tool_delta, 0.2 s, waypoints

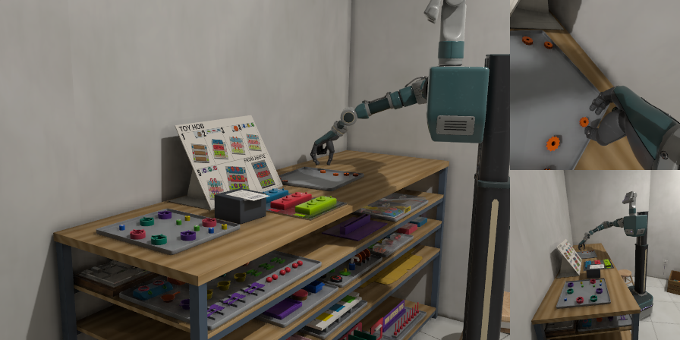R 288 433 2339, 1 100 0, -95 1 31, 31, tips 15 23 125, 24 70 126, 6 70 126, -10 40 66, -22 39 60. Base. Camera 484, 0 20 98, 100 0 0

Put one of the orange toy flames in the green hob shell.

R498500510500499499499t501500500i500500500m500500500r500500500l501500500 B500500500
